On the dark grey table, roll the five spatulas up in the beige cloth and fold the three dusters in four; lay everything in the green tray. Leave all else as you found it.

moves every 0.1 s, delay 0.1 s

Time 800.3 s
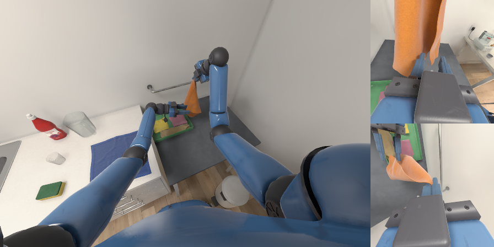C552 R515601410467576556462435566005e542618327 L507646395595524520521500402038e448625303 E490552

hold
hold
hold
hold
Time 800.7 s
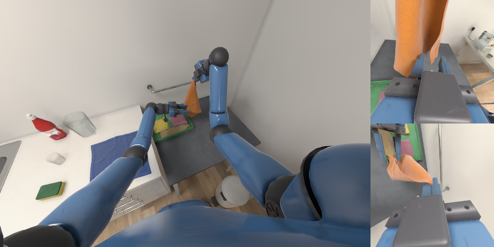C552 R515601410467576556462435566005e542618327 L507646395595524520521500402038e448624303 E490552

hold
hold
hold
hold
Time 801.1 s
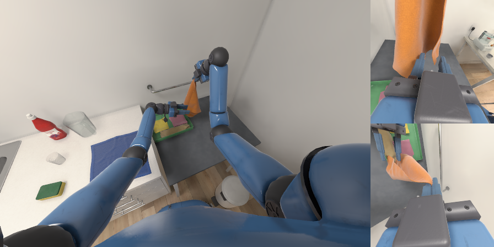C552 R515601410467576556462435566005e542618327 L507646395595524520521500402038e448624303 E490552

hold
hold
hold
hold
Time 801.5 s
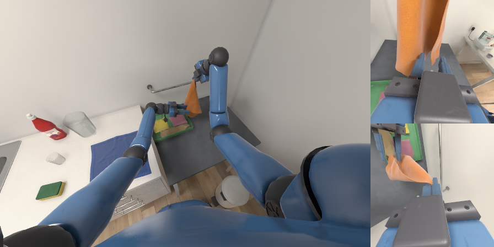C552 R515601410467576556462435566005e542618327 L507646395595524520521500402038e448624303 E490552

hold
hold
hold
hold
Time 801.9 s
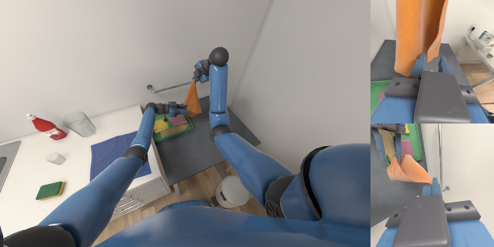C552 R515601410467576556462435566005e542618327 L507646395595524520521500402038e448624303 E490552

hold
hold
hold
hold
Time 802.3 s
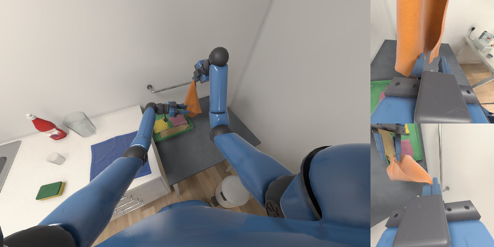C552 R515601410467576556462435566005e542618327 L507646395595524520521500402038e448624303 E490552

hold
hold
hold
hold
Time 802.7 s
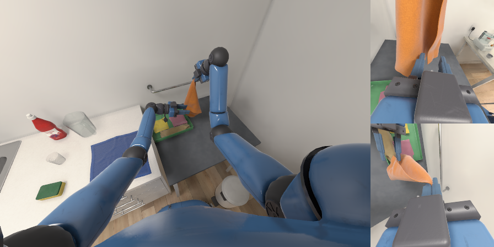C552 R515601410467576556462435566005e542618327 L507646395595524520521500402038e448624303 E490552

hold
hold
hold
hold
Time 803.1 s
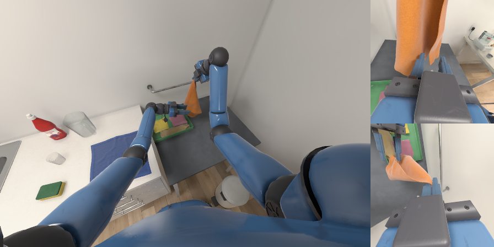C552 R515601410467576556462435566005e542618327 L507646395595524520521500402038e448624303 E490552

hold
hold
hold
hold
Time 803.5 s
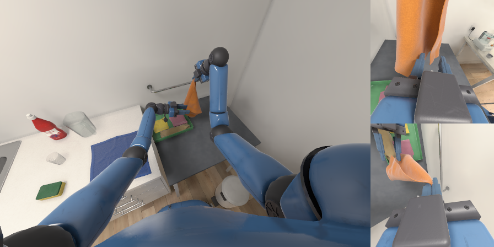C552 R515601410467576556462435566005e542618327 L507646395595524520521500402038e448624303 E490552

hold
hold
hold
hold
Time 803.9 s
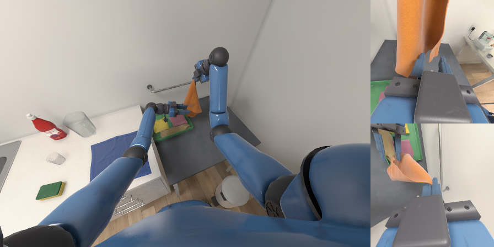C552 R515601410467576556462435566005e542618327 L507646395595524520521500402038e448624303 E490552

hold
hold
hold
hold
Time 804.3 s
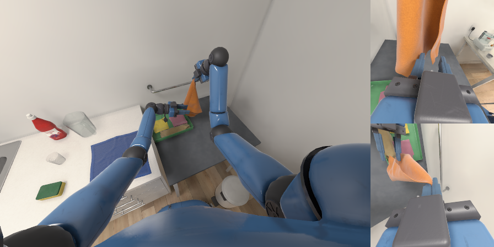C552 R515601410467576556462435566005e542618327 L507646395595524520521500402038e448624303 E490552

hold
hold
hold
hold
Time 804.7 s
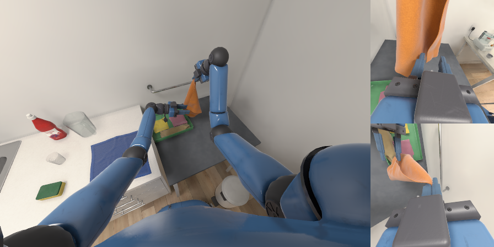C552 R515601410467576556462435566005e542618327 L507646395595524520521500402038e448624303 E490552

hold
hold
hold
hold
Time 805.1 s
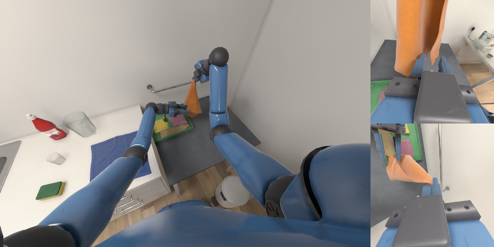C552 R515601410467576556462435566005e542618327 L507646395595524520521500402038e448624303 E490552

hold
hold
hold
hold
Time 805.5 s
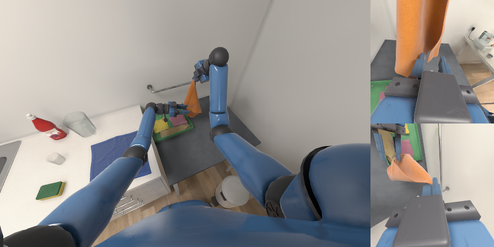C552 R515601410467576556463435566005e542618327 L507646395595524520521500402038e448624303 E490552

hold
hold
hold
hold
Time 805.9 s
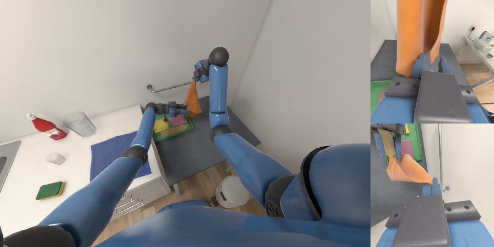C552 R515601410467576556462435566005e542618327 L507646395595524520521500402038e448624303 E490552

hold
hold
hold
hold
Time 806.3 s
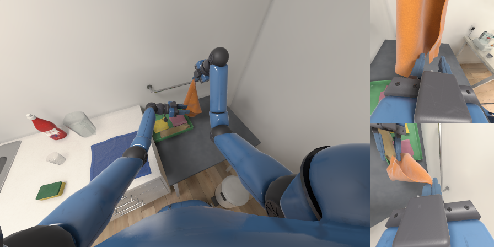C552 R515601410467576556462435566005e542618327 L507646395595524520521500402038e448624303 E490552

hold
hold
hold
hold
